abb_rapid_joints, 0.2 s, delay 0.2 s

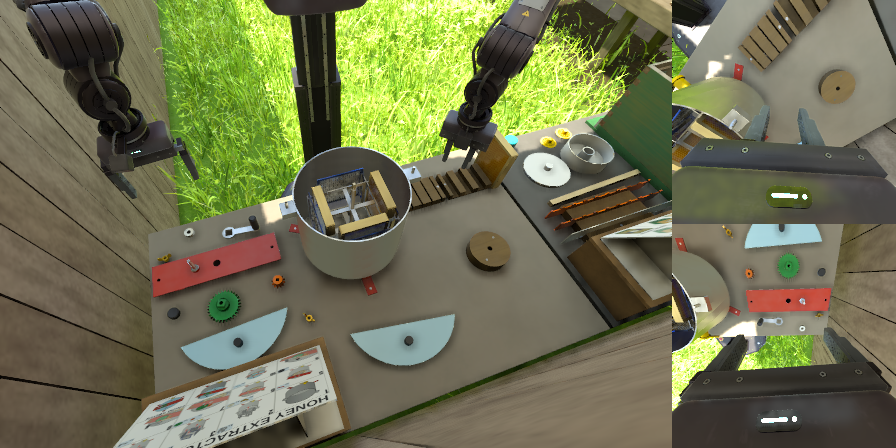R joints 118 59 -130 96 -73 13 111, 487 -365 430, 0 0 -100, 23 -97 0, 110. L joints 96 59 -123 106 -61 -5 98, 424 293 305, 0 -1 -100, 61 79 0, 39. Torso joints 919. Base. Camera 957 -88 945, -52 7 -85, 16 99 -1
T_ROB_R: MoveAbsJ [118.4,58.7,-129.9,95.9,-73.5,12.6,110.7], vmax, fine, tool0;
T_ROB_R: g_MoveTo 110.0;
T_ROB_L: MoveAbsJ [95.8,58.6,-123.4,106.4,-61.4,-4.8,97.9], vmax, fine, tool0;
T_ROB_L: g_MoveTo 39.4;
Set_torso [919.2];
Set_base [0.0,0.0,0.0];

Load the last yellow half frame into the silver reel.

T_ROB_R: MoveAbsJ [118.5,58.6,-129.9,95.8,-73.7,12.7,110.7], vmax, fine, tool0;
T_ROB_L: MoveAbsJ [92.5,76.1,-122.8,107.8,-60.2,-8.2,98.1], vmax, fine, tool0;
Set_torso [917.4];
Set_base [0.1,0.0,0.0];
